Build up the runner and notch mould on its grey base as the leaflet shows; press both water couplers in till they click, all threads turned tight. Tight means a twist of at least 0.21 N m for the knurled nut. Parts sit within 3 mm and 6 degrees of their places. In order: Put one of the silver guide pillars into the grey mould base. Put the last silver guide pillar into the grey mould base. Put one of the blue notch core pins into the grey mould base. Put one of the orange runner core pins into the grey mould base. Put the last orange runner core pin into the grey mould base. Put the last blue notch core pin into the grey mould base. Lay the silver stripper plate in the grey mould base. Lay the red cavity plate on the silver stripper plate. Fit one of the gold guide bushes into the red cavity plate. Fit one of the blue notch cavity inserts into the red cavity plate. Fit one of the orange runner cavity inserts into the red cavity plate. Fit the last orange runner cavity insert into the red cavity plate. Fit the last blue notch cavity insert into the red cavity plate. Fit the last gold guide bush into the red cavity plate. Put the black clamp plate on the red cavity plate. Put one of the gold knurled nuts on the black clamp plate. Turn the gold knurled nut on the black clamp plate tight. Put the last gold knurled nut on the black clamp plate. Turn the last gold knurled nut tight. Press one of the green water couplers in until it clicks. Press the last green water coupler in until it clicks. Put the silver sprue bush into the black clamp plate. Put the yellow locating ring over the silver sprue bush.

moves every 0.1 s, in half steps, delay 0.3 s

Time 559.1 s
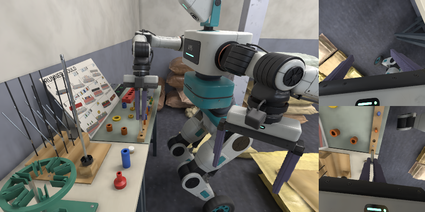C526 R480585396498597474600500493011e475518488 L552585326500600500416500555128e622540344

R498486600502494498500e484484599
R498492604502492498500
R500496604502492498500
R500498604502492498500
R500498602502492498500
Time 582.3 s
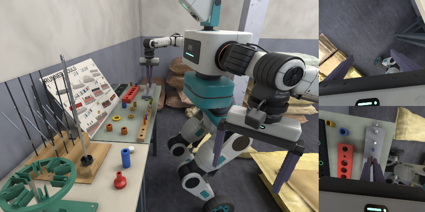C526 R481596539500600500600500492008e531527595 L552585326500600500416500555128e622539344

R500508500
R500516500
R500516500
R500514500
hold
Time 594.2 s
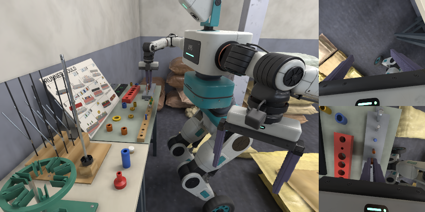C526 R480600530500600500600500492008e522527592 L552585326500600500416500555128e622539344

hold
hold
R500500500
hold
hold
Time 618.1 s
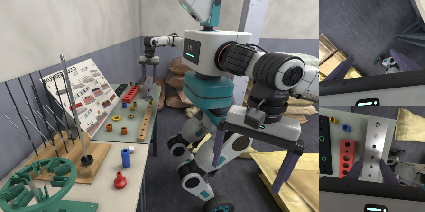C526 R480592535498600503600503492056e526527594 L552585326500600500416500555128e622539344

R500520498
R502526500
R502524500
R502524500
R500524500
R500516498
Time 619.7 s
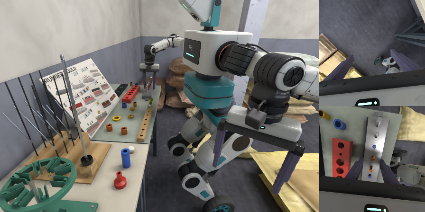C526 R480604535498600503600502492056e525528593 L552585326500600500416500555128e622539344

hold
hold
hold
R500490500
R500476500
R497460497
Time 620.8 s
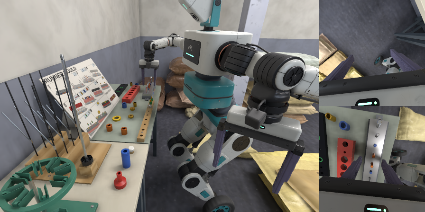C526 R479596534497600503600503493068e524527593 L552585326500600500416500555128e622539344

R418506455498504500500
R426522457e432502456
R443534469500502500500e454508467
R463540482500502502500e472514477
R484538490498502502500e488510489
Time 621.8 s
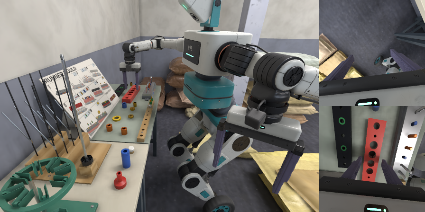C526 R451600518500600500599500487068e496531578 L552585326500600500416500555128e622540344

R500510502
R500522502
R500530500
R500534500
R500528500
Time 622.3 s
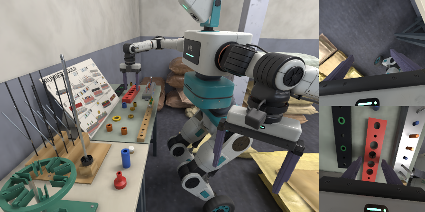C526 R451601518500600500599500487068e496531578 L552585326500600500416500555128e622540344

R500520500
R498510500
hold
hold
R502500500502500500460
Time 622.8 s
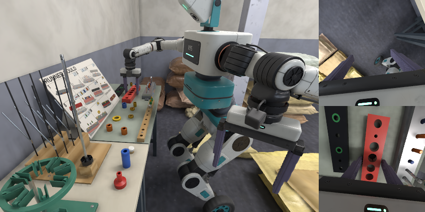C526 R451609519500600500599500487068e496534578 L552585326500600500416500555128e622540344

R500500500502500500460
R500500500500500500460
R500500500500500500460
R500500500500500500490
R500500500500500500490
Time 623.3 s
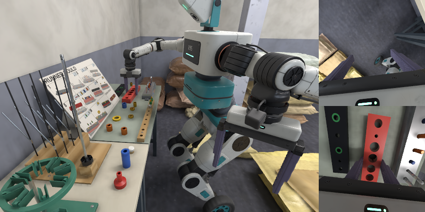C526 R451609519500600501599500487056e496534578 L552585326500600500416500555128e622540344

R500500500500500500490
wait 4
R500496500
R500492500
R500484500
R500474500
R498472498
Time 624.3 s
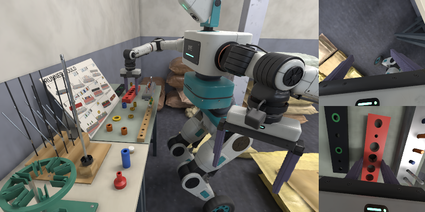C526 R451609519500600501599500487056e496534578 L552585326500600500416500555128e622540344

R498472498
R500480498
R500488498
R500494500
hold
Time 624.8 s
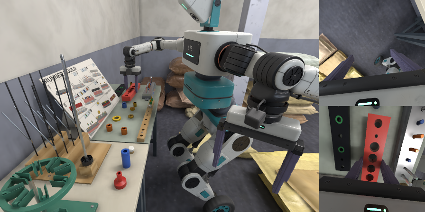C526 R451605519500600501599500487056e496533578 L552585326500600500416500555128e622540344

R500492500
R500486500
R500476500
R504460501
R507446504500498500500
R516430510
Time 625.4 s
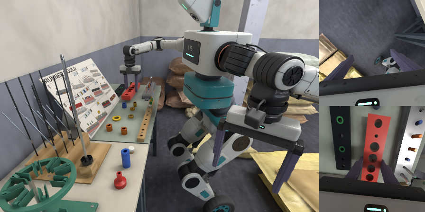C526 R451603519500600501599500487056e496532578 L552585326500600500416500555128e622540344

R531422517500498500500
R552424526500496500500
R568432535
R576444543500498500500
R578460544500496498500
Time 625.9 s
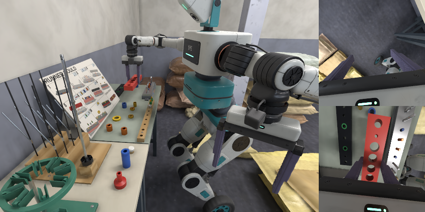C526 R456587522500600500599500489056e499528581 L552585326500600500416500555128e622540344

R571482538
R559500531
R540518521
R522530513500498500500
R509528506
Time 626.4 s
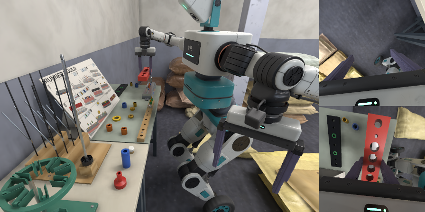C526 R476577533500600500600500492056e518526591 L552585326500600500416500555128e622540344

R504516501
hold
R500496500
hold
hold
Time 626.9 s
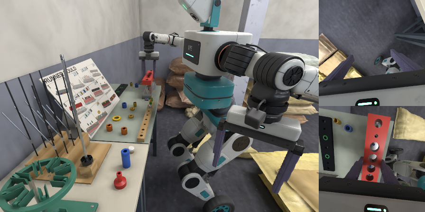C526 R480585535500600500600500493056e526526594 L552585326500600500416500555128e622540344

R500496500
R500500500
R500508498
R500516498
R502520498
R502518500
R500506500
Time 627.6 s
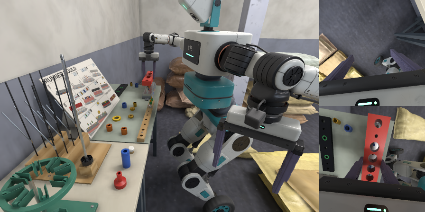C526 R480586535500600500600500493056e526527594 L552585326500600500416500555128e622540344

hold
R500494500500502500500
hold
hold
R500510500
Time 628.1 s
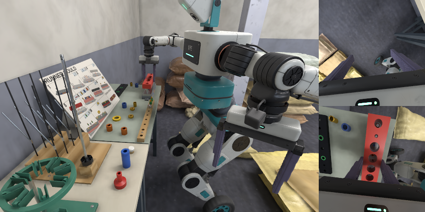C526 R480591535500600500600500493056e527527594 L552585326500600500416500555128e622540344

R500526500
R500532500
R500528500
R500520500
R500510500
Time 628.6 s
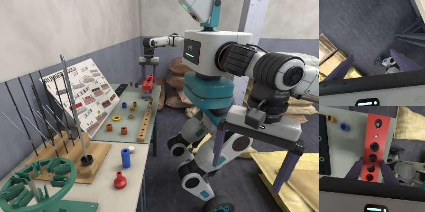C526 R480594535500600500600500492056e527527594 L552585326500600500416500555128e622540344

R500502500
hold
hold
R500504500500500500512
hold
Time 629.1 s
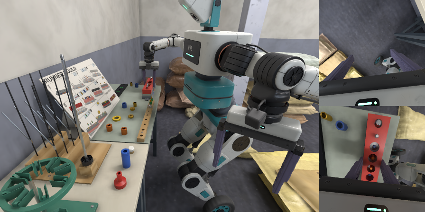C526 R480600535500600501600500492056e526528594 L552585326500600500416500555128e622540344

hold
hold
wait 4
R502492500
R502482500
R500468498
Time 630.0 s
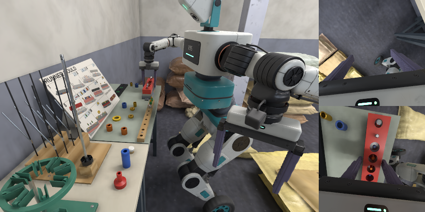C526 R480600535500600500600500492068e526528594 L552585326500600500416500555128e622540344

R498462500
R500468500
R500480500
R500490500
hold
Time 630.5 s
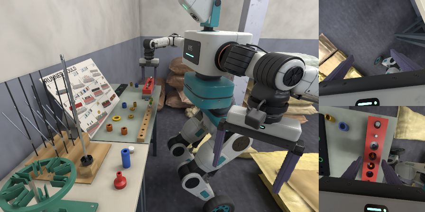C526 R480594535499600500600501492068e527527594 L552585326500600500416500555128e622540344

hold
hold
R498488500500500500463
R495476503
R482464515
R467456528
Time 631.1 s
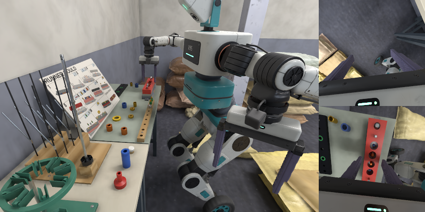C526 R480591535500600501600500492068e527527594 L552585326500600500416500555128e622540344

R447462544
R432474557
R423488563
R422502565
R422518565
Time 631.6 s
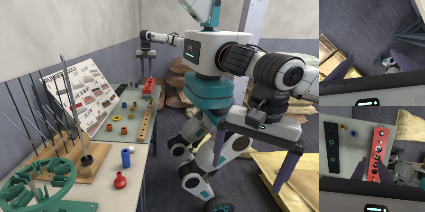C526 R473582541500600500600500492031e525526593 L552585326500600500416500555128e622540344

R425530563e472500490
R432542557e472498490 Le502494500
R442554551
R457562536502500502500
R477564520
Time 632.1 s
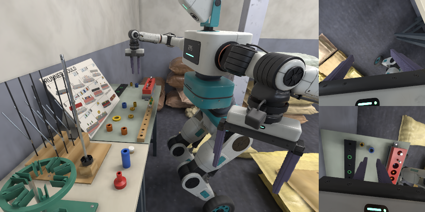C526 R452584558501600500600499492031e518527591 L552585326500600500416500555128e622539344

R490550508
R495532503
R498514500
hold
hold
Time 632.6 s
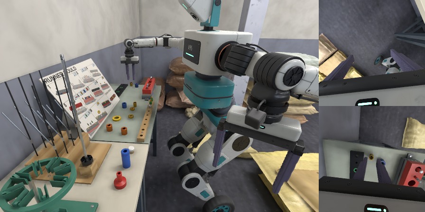C526 R442599567501600500600499492031e514529589 L552585326500600500416500555128e622539344

hold
R500506502
R499512504
R501518504
R502520502
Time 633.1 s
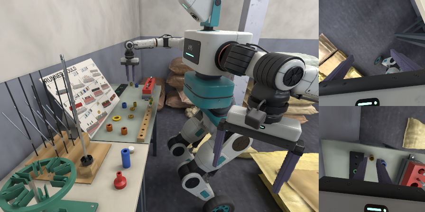C526 R442601567500600500600500492031e514529589 L552585326500600500416500555128e622539344

R500516500
R498510500
R500506500
hold
hold
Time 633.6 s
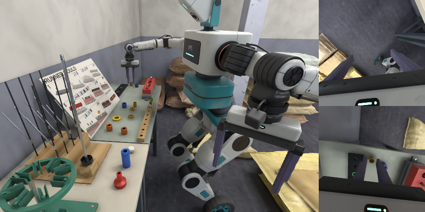C526 R442605567500600500600500492031e514530589 L552585326500600500416500555128e622539344

hold
R500500500500500500469
hold
hold
hold
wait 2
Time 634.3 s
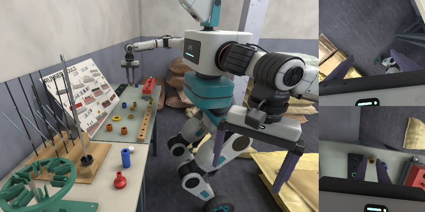C526 R442606567500600500600500492019e513530589 L552585326500600500416500555128e622539344

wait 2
R500488500
R500472500
R506448499
R513428497
R531418497
R550418495
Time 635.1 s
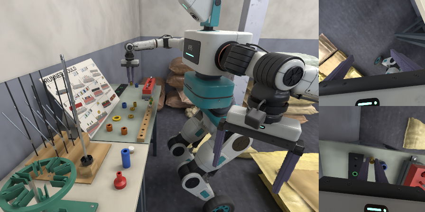C526 R442603567500600500600500492018e514529589 L552585326500600500416500555128e622539344

R569428493
R584442490
R592456490
R597468489e570502515
R592486490e571506512
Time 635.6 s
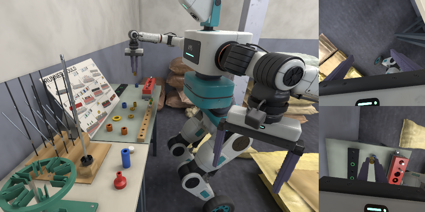C526 R453582566499600501600501492018e523526593 L552585326500600500416500555128e622539344

R582506489e566506508
R559526493e553504503
R536540496e538502502
R517538498498500498500e520500500
R504526499e508500502
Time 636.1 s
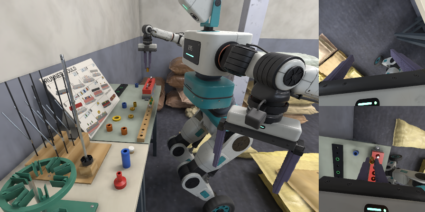C526 R478575563499600501600501492018e543527596 L552585326500600500416500555128e622539344

R500514500
hold
hold
hold
R500500500
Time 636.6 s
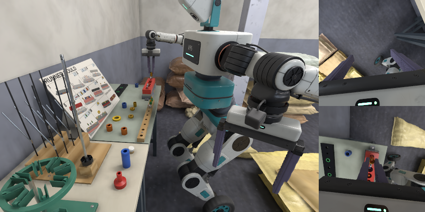C526 R482583563500600500600500492018e548527596 L552585326500600500416500555128e622539344

R498504502
R500512502
R500516500
R500510500
R500504500
hold
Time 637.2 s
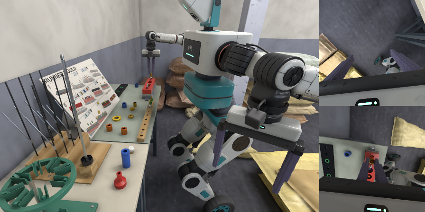C526 R482585563500600500600500492018e549527596 L552585326500600500416500555128e622539344

hold
R500512500
R500524500
R500528500
R500526500
R500520500
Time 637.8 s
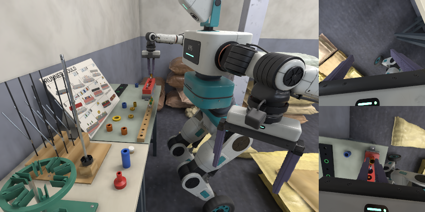C526 R482587563500600500600500492018e549527596 L552585326500600500416500555128e622539344

R500514500
hold
hold
R500500502
hold
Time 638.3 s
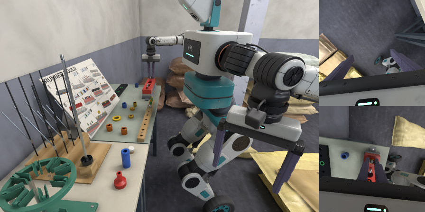C526 R482594563500600500600500492018e549526596 L552585326500600500416500555128e622539344

R500500500500500500513
hold
hold
hold
hold
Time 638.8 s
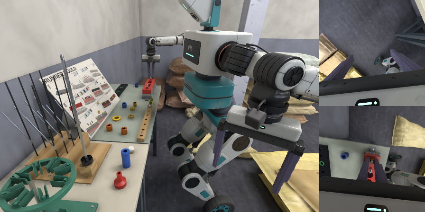C526 R482594563500600500600500492018e549526596 L552585326500600500416500555128e622539344

hold
R500490500500500500508
R498478500
R490470500
R478468499
R453478498
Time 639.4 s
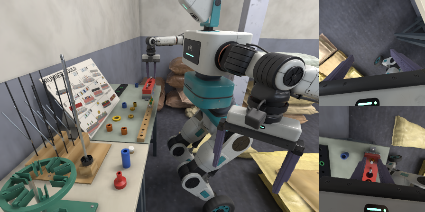C526 R482593563500600500600500492039e549526596 L552585326500600500416500555128e622539344

R433490498
R418506498
R413516497
R423524497
R439532497
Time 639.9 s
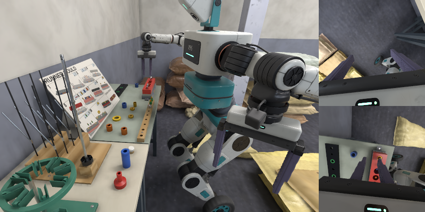C526 R472586562500600500600500492039e539526596 L552585326500600500416500555128e622539344

R462542498
R481550502
R493542503
R498526500
R500512500
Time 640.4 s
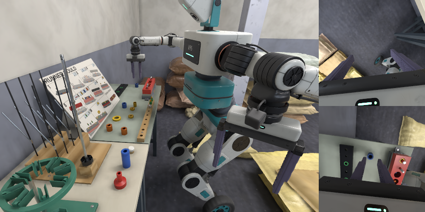C526 R454594562501600500600499492039e522527592 L552585326500600500416500555128e622539344

hold
hold
hold
R500504498
R500512498
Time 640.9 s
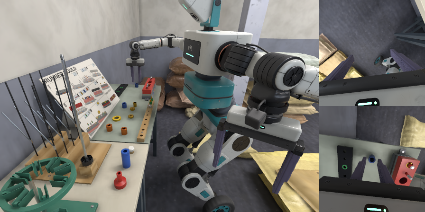C526 R453601562500600500600500492039e521528592 L552585326500600500416500555128e622539344

R500518500
R500518500
R500514498
R500510500
R500506500
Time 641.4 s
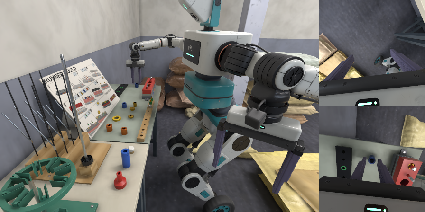C526 R453604562500600500600500492039e521528592 L552585326500600500416500555128e622539344

hold
hold
hold
R500500500500500500461
hold
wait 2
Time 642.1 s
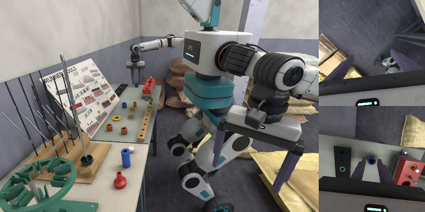C526 R453606562500600500600500492039e521529592 L552585326500600500416500555128e622539344

hold
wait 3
R500488500
R500472500
R505448497
R516432493
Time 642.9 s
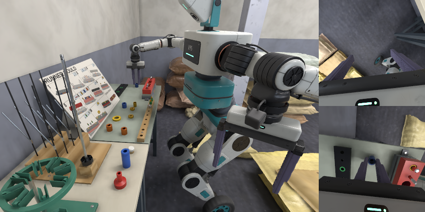C526 R453605562500600500600500492026e521529592 L552585326500600500416500555128e622539344

R532426485
R551430474
R567440468
R578454462
R580474462e541504507 Le500500502
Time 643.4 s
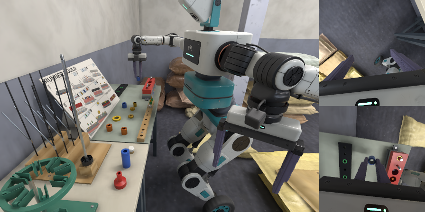C526 R458589559500600500600500492026e524527593 L552585326500600500416500555128e622539344

R571492466
R551514472
R533532483
R516532493
R505526497
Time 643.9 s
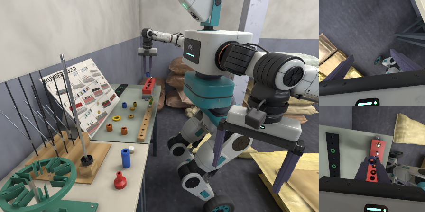C526 R478581550499600500600501492026e535527596 L552585326500600500416500555128e622539344

R500514500
hold
hold
hold
R500500500
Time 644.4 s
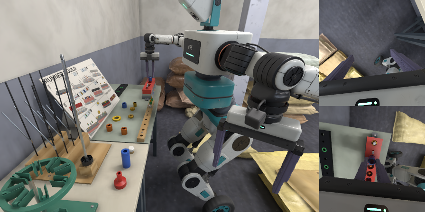C526 R481588548500600500600500492026e538527596 L552585326500600500416500555128e622539344

R500504500
R500512500
R500516500
R500510500
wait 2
R500508500
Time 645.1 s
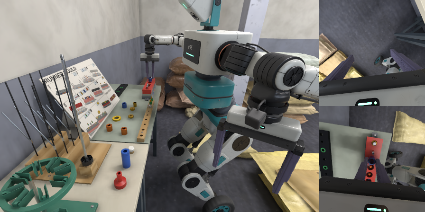C526 R481590548500600500600500492026e539527596 L552585326500600500416500555128e622539344

R500514500
R500516500
R500514500
hold
hold
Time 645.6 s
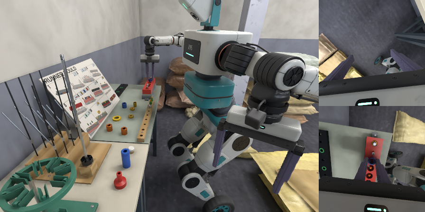C526 R481592548500600500600500492026e539527596 L552585326500600500416500555128e622539344

hold
R500500500500500502513
hold
hold
hold
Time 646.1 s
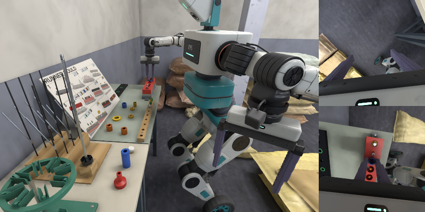C526 R481594548500600500600500492026e539527596 L552585326500600500416500555128e622539344

hold
hold
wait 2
R500488498
R499474494
R493464476
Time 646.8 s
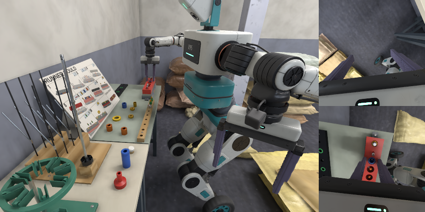C526 R481594548499600500600501492039e540527596 L552585326500600500416500555128e622539344

R485460456
R479468430498500500500
R473478408496500499500
R469488397494500499500
R470496395494500501500
